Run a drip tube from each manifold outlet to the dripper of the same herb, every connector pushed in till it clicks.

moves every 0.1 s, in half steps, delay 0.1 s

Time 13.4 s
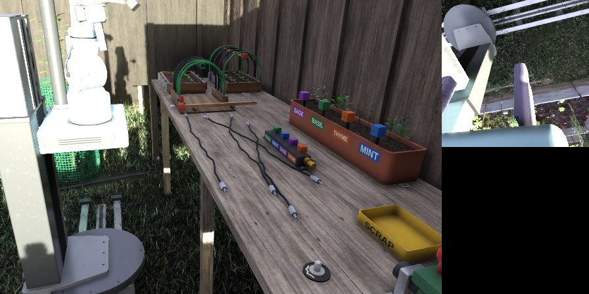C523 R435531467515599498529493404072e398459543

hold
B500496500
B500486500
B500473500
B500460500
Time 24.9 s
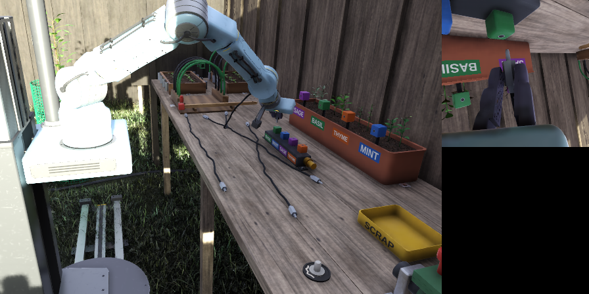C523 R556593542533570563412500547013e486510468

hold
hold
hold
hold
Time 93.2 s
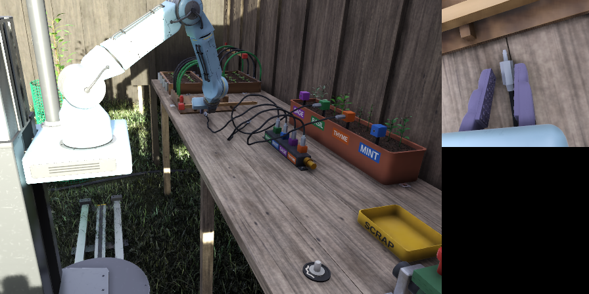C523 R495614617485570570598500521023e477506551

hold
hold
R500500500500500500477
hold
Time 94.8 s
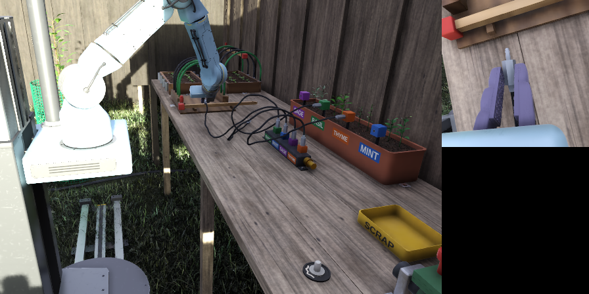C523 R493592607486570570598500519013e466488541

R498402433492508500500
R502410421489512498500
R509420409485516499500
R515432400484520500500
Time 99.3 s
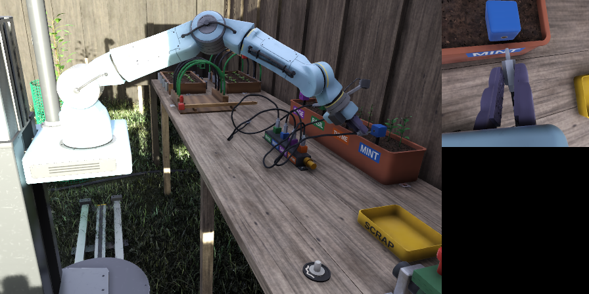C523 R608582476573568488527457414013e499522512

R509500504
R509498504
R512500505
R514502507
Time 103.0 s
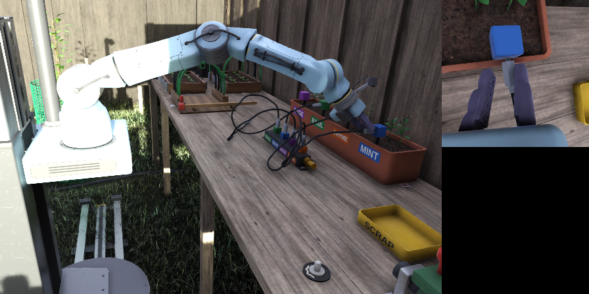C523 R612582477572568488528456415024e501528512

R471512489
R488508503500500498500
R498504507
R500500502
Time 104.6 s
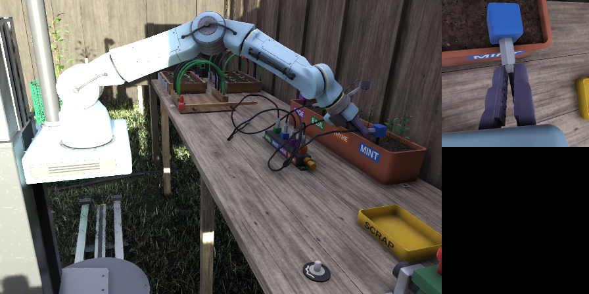C523 R608584476574566489526456414009e499521511

hold
R498500500
hold
hold
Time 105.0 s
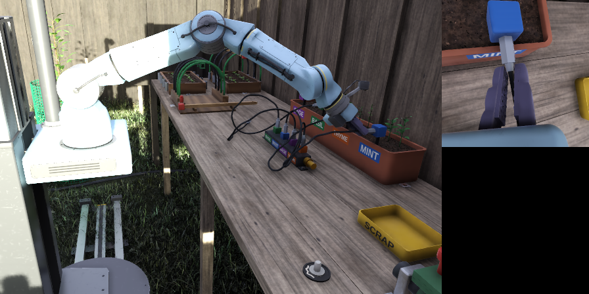C523 R608584476574566488526456414009e499521511

hold
hold
hold
R500500498
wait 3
R502498500500500500520
hold
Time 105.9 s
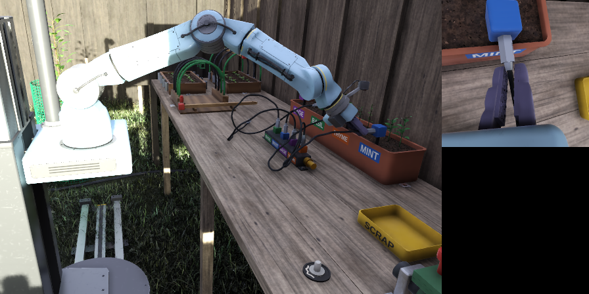C523 R608584475574566489526456414009e499521510

R500500500
hold
hold
hold
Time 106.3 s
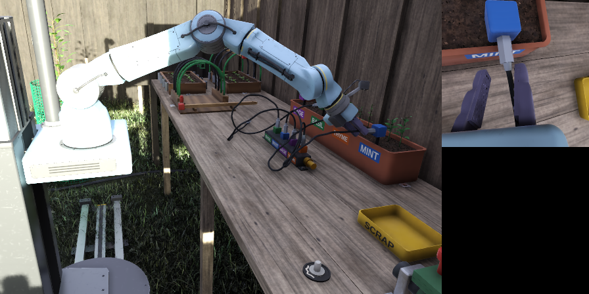C523 R608584475575566489526456414029e499521510

hold
R501500498
hold
R500500498
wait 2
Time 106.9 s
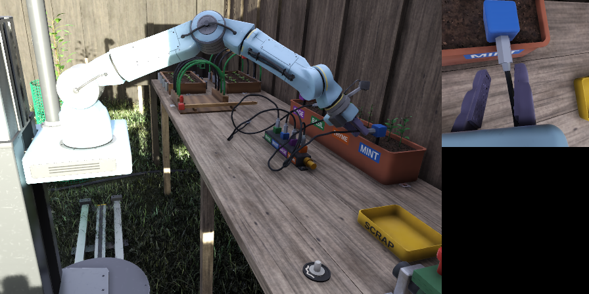C523 R608584475575566489526456414029e499521510

hold
R480482503
R459462510
R443436530500498502500
R440426551501496504500
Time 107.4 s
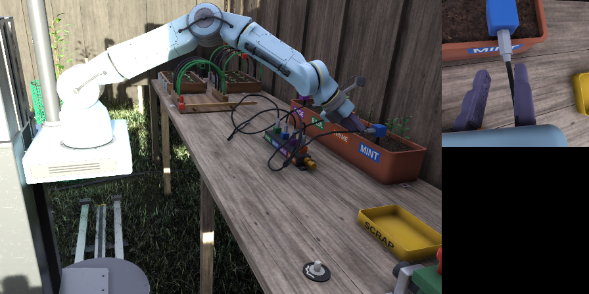C523 R602578477575566489526456414029e493509512

R441424572501494506500
R447434587502492510500
R448454601502486516500
R444470610502480518500
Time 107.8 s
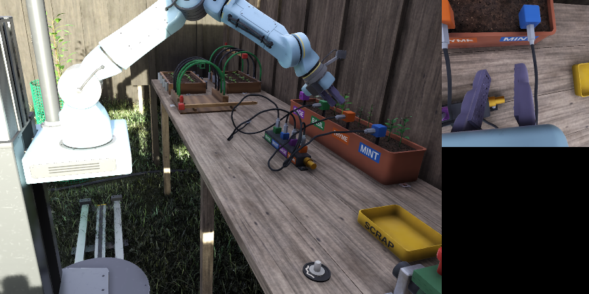C523 R591563493571570494533459415029e481495525

R441484613505476519500
R441492615505474521500
R443498612507474519500
R441500615507472519500
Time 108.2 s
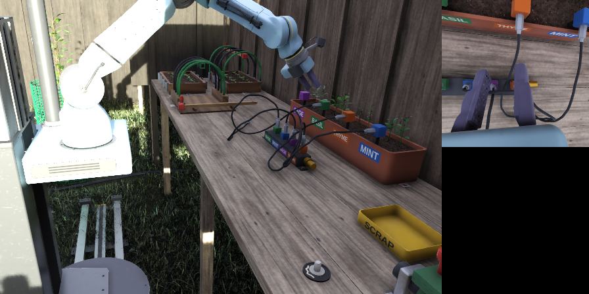C523 R580559515562578507551466421029e473490531

R439502615509472519500
R441502615508472517500
R443502612510470514500
R441504613512470514500
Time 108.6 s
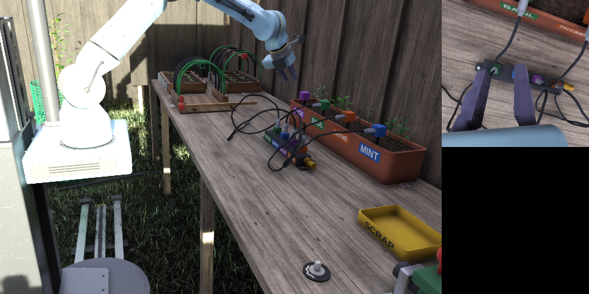C523 R567559540549584523570478432029e466486536

R440512611511472512500
R442524610513472511500
R447544603515472511500e505512519
R451564596514472509500
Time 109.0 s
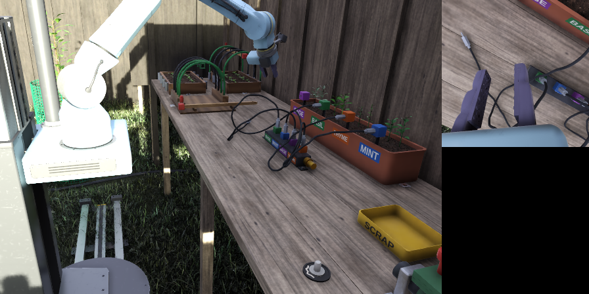C523 R553563568532585542586492450029e463485541

R458582582512476505500
R466598566511482504500
R475610549509488502500
R482610535504494501500
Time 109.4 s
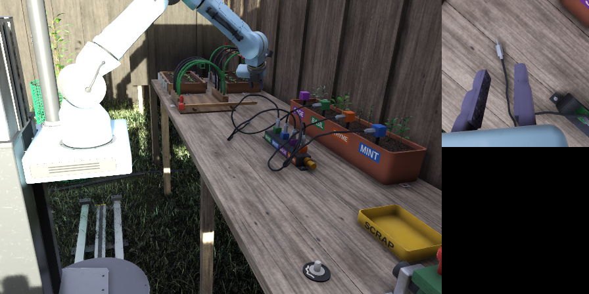C523 R545583585522582554593499464029e470493544

R486596526
R491578521
R495554512
R496534507
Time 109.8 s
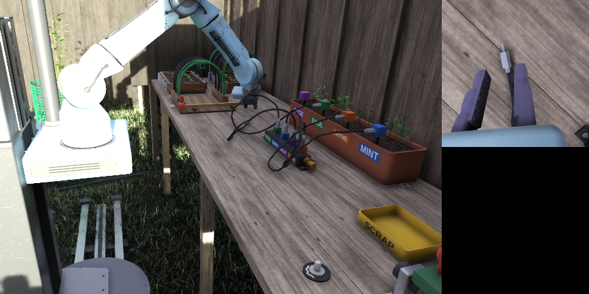C523 R542602590521581555594500465029e476502547

R497518505
hold
hold
hold
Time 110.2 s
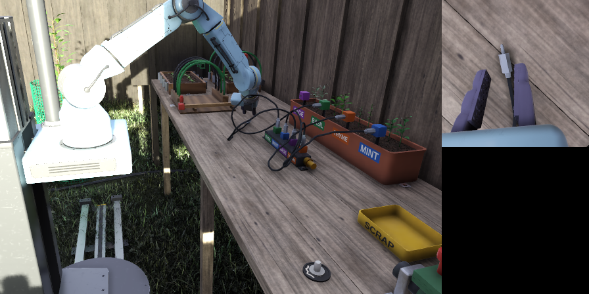C523 R542606591521581555594500465029e477504548

R498512507504498499495
R495528514510498498500
R495536514
R496534507504500499500
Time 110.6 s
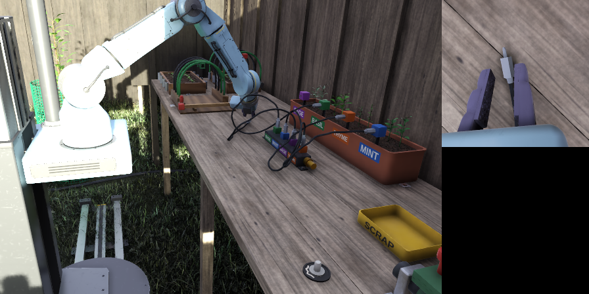C523 R541610593521579558594500466024e480507547

R497526505
R500520502502500500500
hold
R500504498
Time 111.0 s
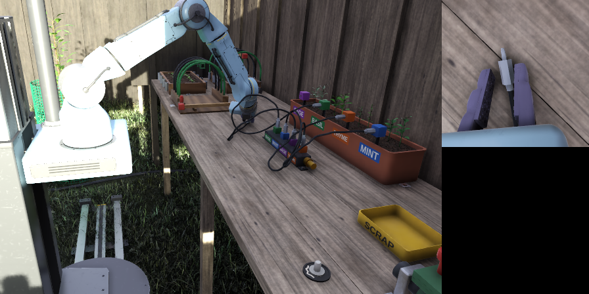C523 R541615594521578559594500466024e482510547

R500500498
R500500500500500500476
hold
hold
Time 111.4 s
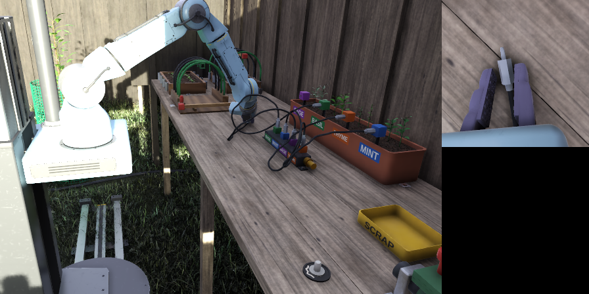C523 R541615593521578559594500466015e482510546

hold
hold
hold
hold
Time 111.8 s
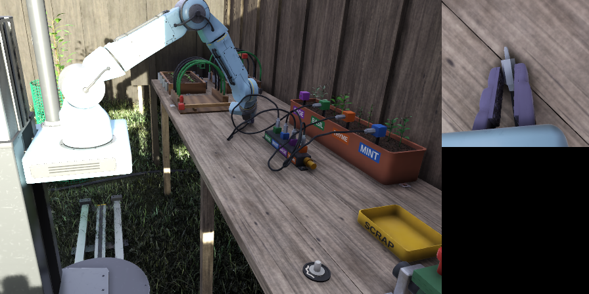C523 R541615593521578559594500466013e482510546

hold
R501478498
R501450498500502500500
R503416497499508504500
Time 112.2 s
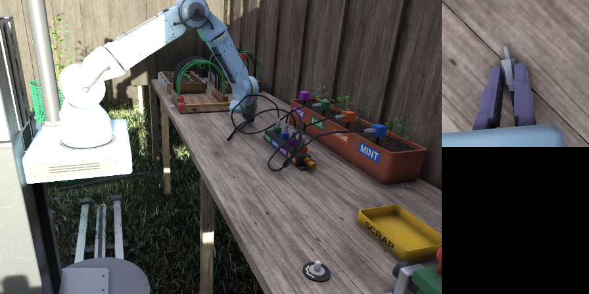C523 R541610593522578559594500465013e480506546

R505394497499518506500
R509388494500530508500
R510390491501540512500
R516392488501546514500
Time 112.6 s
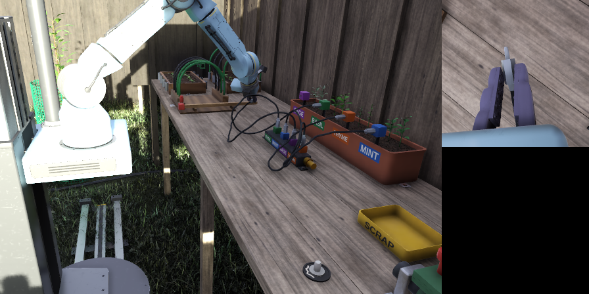C523 R543589592527579555587505450013e471496546

R522398482503548514500
R535404473505550511500
R548418462506550509500
R564452450508548508500
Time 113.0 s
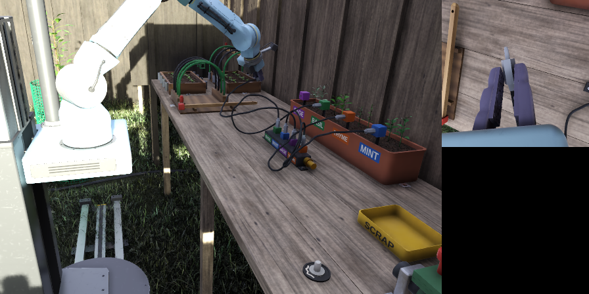C523 R550565586540580545559515421013e458486550

R577494443510548508500
R572544448510542506500
R555578462509532502500
R549588480504520501500
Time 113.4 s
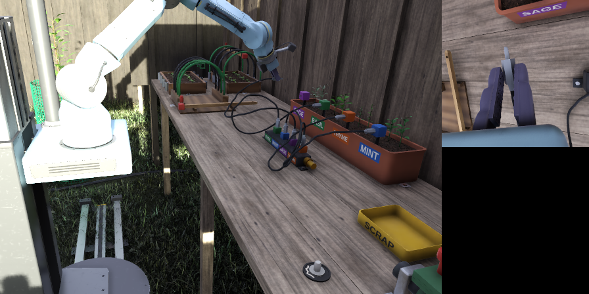C523 R564572575549579537531523408013e466494552

R547576497502508501500
R545550508
R542524511
R531508509
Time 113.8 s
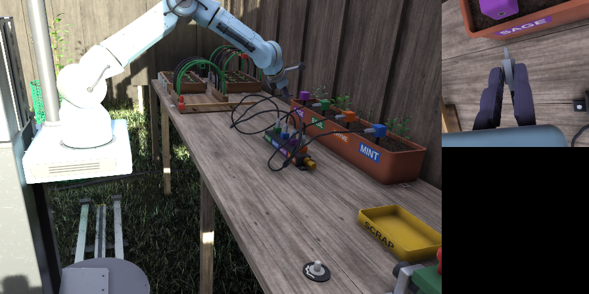C523 R574583575550579536528524407013e475506554

R520502506
R509500502
R502500501
hold
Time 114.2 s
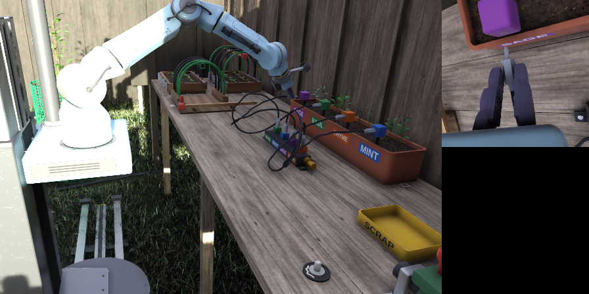C523 R577583576550579536528524407013e477509554

hold
R506498501500498498500
R514498499500494498500
R515500501
R511500504
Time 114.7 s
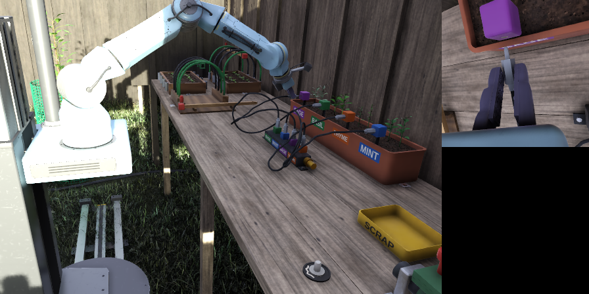C523 R579583576549579537530524408013e478510553

R509498504
R513498503
R515500503
R515500505501502498500
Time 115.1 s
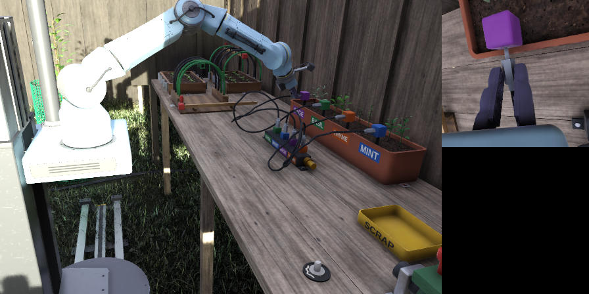C523 R581583577549579537531524408013e480512553

R519500504
R521498503501502496500
R524498505501504496500
R526498504
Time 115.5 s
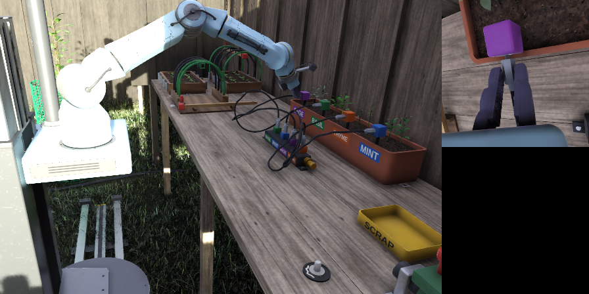C523 R583583577549579537531524408013e481514553

R526498504502504493500
hold
R511498502499502496500
R504500501498500500500
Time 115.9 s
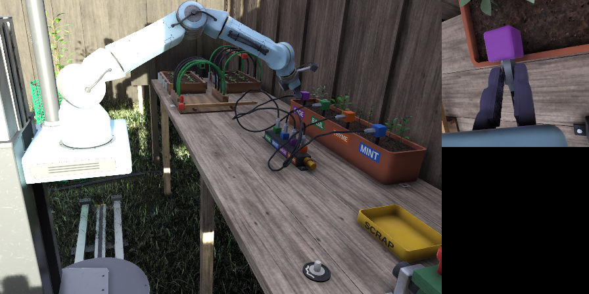C523 R584583578550578537530525408013e481515553

R500500500500498500500
R498500499500498500500
hold
hold
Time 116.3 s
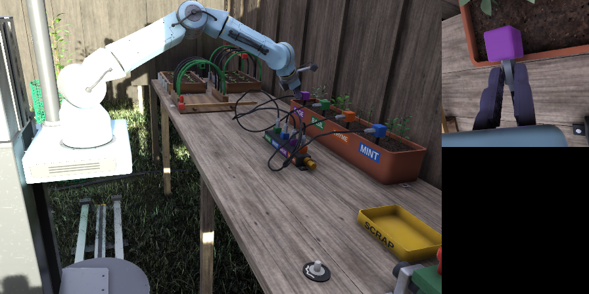C523 R584583578550579537531524408013e481514553

R498500499500500502515
R500500500
R501500498
R499498496
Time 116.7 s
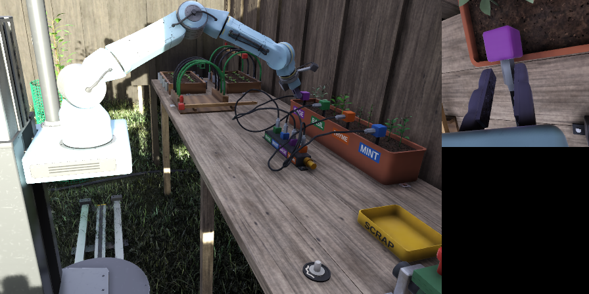C523 R584583577549579537530525408028e482515553

R489482490
R475462483
R459440475
R449424469
